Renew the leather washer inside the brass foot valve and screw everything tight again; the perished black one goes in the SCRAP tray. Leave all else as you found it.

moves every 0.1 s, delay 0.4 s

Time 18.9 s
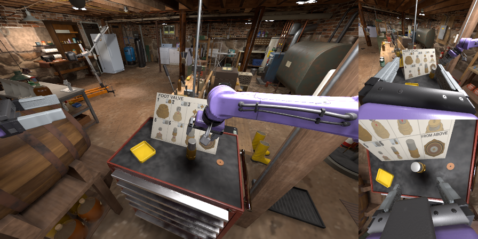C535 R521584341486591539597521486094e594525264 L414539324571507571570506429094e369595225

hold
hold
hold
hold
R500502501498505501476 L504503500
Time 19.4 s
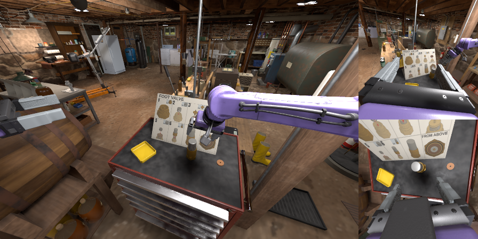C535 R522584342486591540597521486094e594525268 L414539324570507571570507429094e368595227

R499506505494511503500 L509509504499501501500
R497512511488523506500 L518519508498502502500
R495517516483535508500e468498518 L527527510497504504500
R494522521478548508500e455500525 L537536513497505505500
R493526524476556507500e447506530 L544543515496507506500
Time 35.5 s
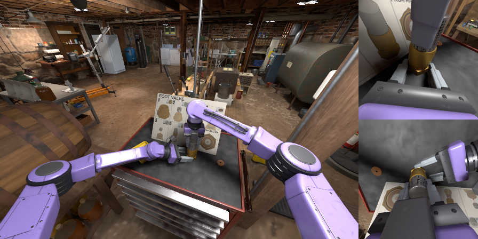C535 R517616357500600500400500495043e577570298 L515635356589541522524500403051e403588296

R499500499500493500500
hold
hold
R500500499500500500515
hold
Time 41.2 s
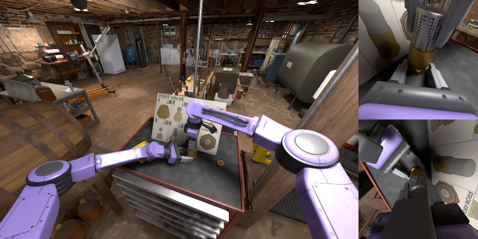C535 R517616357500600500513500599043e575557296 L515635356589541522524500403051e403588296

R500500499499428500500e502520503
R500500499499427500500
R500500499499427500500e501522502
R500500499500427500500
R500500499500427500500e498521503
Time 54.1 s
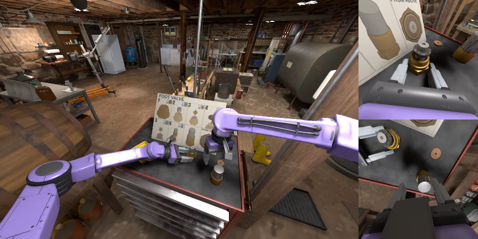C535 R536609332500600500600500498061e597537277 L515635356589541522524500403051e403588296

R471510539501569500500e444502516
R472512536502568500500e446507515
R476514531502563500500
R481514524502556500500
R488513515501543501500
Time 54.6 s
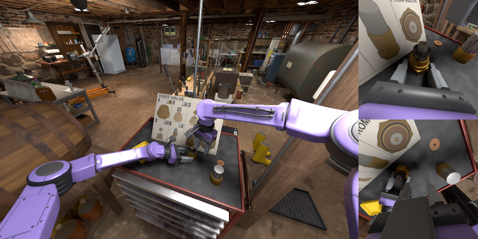C535 R525611347501600499557499418042e575533284 L515635356589541522524500403051e403588296

R493510508501530501500
R497506504501517501500
R499503501
hold
hold
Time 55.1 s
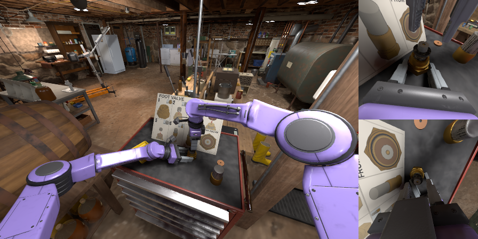C535 R518615356500600500489500401042e560536288 L515635356589541522524500403051e403588296

hold
R501501500500501500492
R501503499500502500500
R501507499500505500500
R500511498500507500500
R500513499500508500500
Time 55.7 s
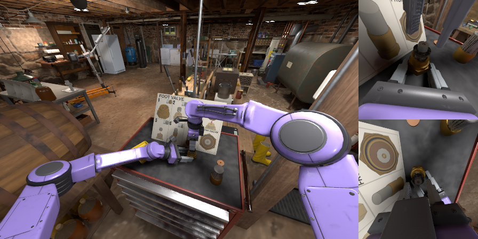C535 R517616357500600500482500402042e559536288 L515635356589541522524500403051e403588296

R500514499500508500500e491501500
R501511499500507500500e489499499
R501508499500506500500e489498498
R501504499
R500502499
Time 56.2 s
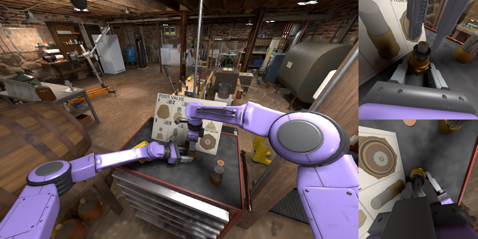C535 R517619356500600500476500403034e558537288 L515635356589541522524500403051e403588296

hold
hold
R500500500500500500466
hold
R500500499
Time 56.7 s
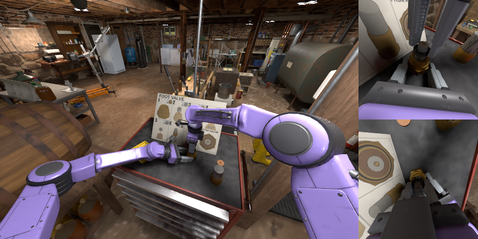C535 R518622356500600500469500405034e555536288 L515635356589541522524500403051e403588296

hold
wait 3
R500500499500477500500
R500500499500455500500
R500500499500435500500e519510508
R500500499499428500500
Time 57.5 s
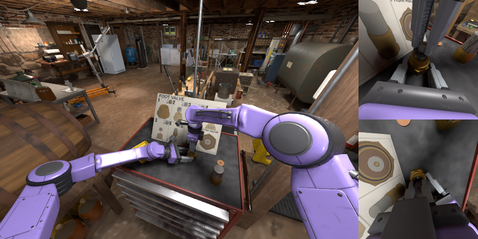C535 R518622356500600500469500405020e555536288 L515635356589541522524500403051e403588296

R499500499499425500500
R499501499499425500500e522516509
R499501499500425500500
R500501499500425500500
R500501499499424500500e520519507
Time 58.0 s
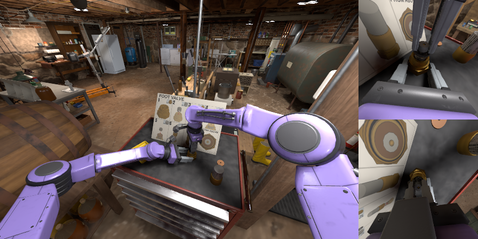C535 R518622356500600500541500409020e561539290 L515635356589541521523500403051e403588296

R500501498499424500500
R500501498499424500500
R500501499499424500500e515521507
R500501499499424500500
R500501499499424500500
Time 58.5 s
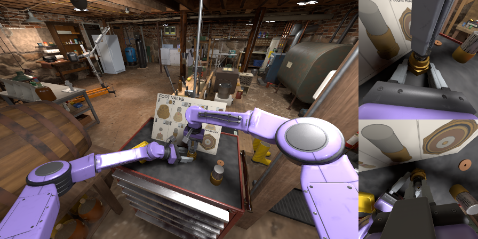C535 R517622356500600501599500487020e568546293 L515635356589541521523500403051e403588296

R501501499499425500500e511521506
R501501499500425500500
R501501499500425500500e511522505
R501501499500424500500
R501501499500424499500e508522504
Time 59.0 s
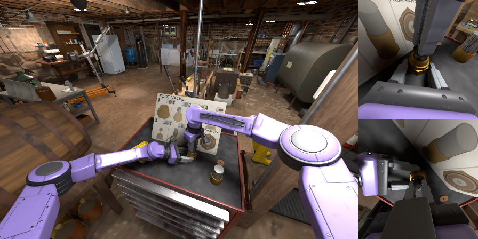C535 R517622356500600500571500571020e572551295 L515635356589541521523500403051e403588296

R501501499500424499500
R501501499500425499500e505522504
R501501500499425499500
R501501500499425500500
R501501500499424500500e503521502
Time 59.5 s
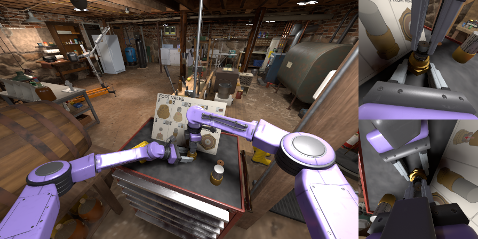C535 R517622356500600501468499595020e577561297 L515635356589541521523500403051e403588296

R500501499500424500500
R500501499500425500500e502523502
R500501499500425499500
R500501500500429499500
R500501500500447500500
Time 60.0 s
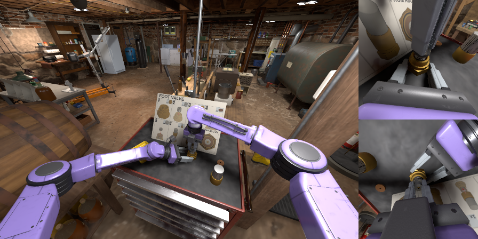C535 R517622356500600500403500523020e578568298 L515635356589541521523500403051e403588296

R500501500499469500500
hold
hold
hold
hold
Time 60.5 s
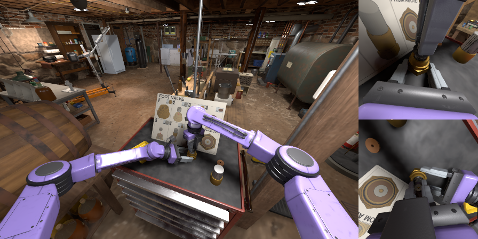C535 R518622356500600501416500446020e578573298 L515635356589541522524500403051e403588296

R500501499500500500514
hold
hold
hold
R500499500500512500500e501500499
R500499500500534500500
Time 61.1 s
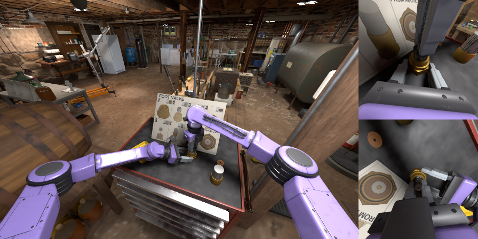C535 R518622356500600500420500440028e578574298 L515635356589541522524500403051e403588296

R500499500500555500500e499489500
R500499499500568500500
R500498499500572500500e499482499
R500499499500574500500
R500499500500575500500e498482498
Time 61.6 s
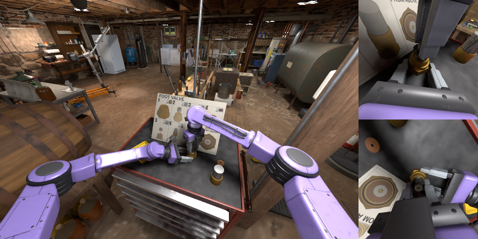C535 R518623356500600500411500455034e578574298 L515635356589541522524500403051e403588296

R500499500500575500500
R500499500500575500500e496482498
R500499500500575500500
R500499500500575500500e495482497
R500499500500575500500
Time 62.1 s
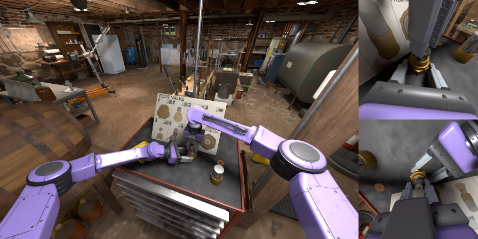C535 R517622356500600500418500557034e578565298 L515635356589541522524500403051e403588296

R500499499500574500500e494482496
R500500499500574500500
R500500499500574500500e492482496
R501500500500575500500
R501499500500575500500e491482495
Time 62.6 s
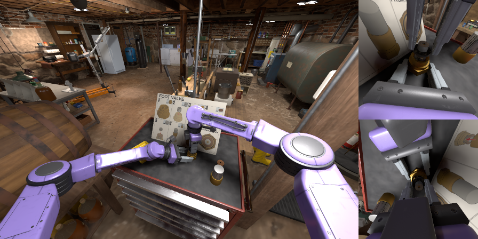C535 R517622356500600500505500600034e576558296 L515635356589541522524500403051e403588296

R500499500500575500500
R500499500500575500500
R500499500500575500500e486482494
R500499500500575500500
R500499499500575500500
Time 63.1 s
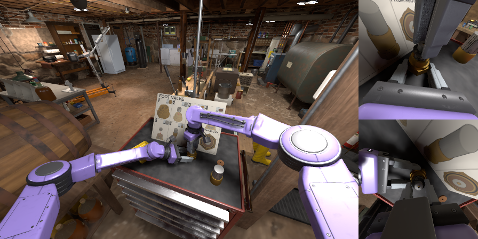C535 R518622356500600500587500550034e572550294 L515635356589541522524500403051e403588296

R500499499500575500500e484484493
R500499500501574500500
R500500500501574500500
R501500500501574500500e482486492
R501500500500563500500
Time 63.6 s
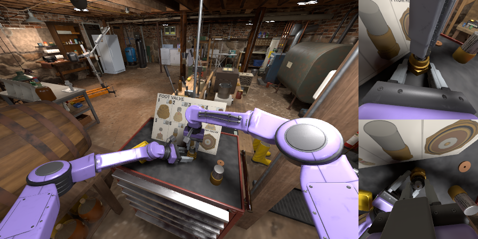C535 R517622356500600500588500453034e566543292 L515635356589541522524500403051e403588296

R501499499500542500500
R500499500
hold
R500500500500501500466
hold
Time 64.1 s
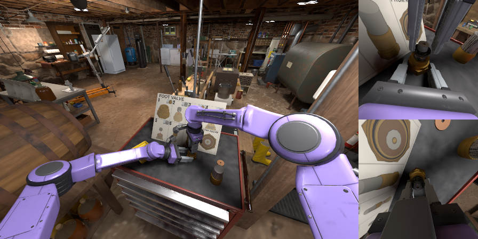C535 R518622356500600500518500402034e559538289 L515635356589541522524500403051e403588296

R500500499
hold
R500500499500488500500
R500500499500467500500
R500500499500446500500e517510506
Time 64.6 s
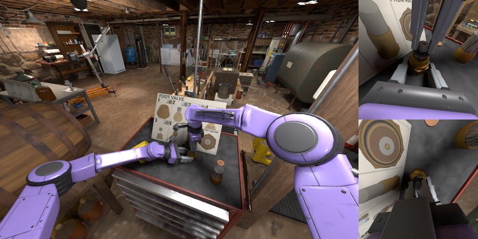C535 R518622356500600500512500401020e558538289 L515635356589541522524500403051e403588296

R500500499500432500500
R500501499499427500500
R500501499499425500500e520517508
R500501499499426500500
R500501499499426500500
R500501499499425500500e517520507
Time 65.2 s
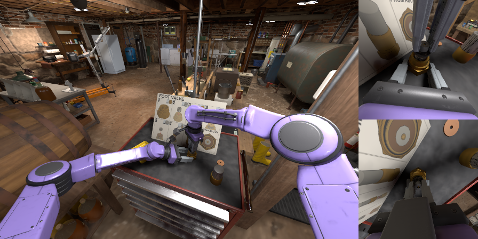C535 R518622356500600501553500415020e562540290 L515635356589541522523500403051e403588296

R500501499499425500500
R500501499499425500500
R500501499499425500500e514521506
R500501499499425500500
R500501498499425500500
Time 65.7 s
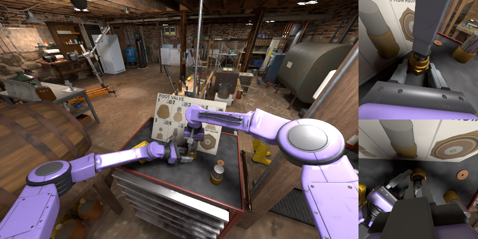C535 R517622356500600501600500509020e570548294 L515635356589541521523500403051e403588296

R500501499499425500500e510521504
R500501499500425500500
R500501499500425500500e509523504
R501501499499426500500
R501501499499426500500
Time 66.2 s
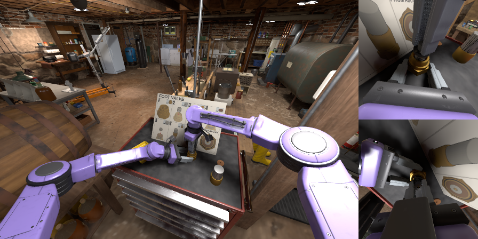C535 R517622356500600500554500584020e574554295 L515635356589541521523500403051e403588296

R501501499499425500500e505520503
R500501499500425500500
R500501499500425500500e504522503
R500501499500425499500
R500501499500425499500e502523502
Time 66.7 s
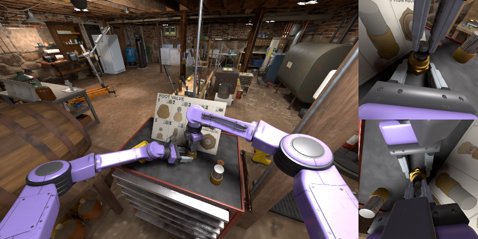C535 R517622356500600500449500586020e577562297 L515635356589541521523500403051e403588296

R500501499499425499500
R500501499499425500500
R500501499499437500500e499517501
R500501499500459500500
hold
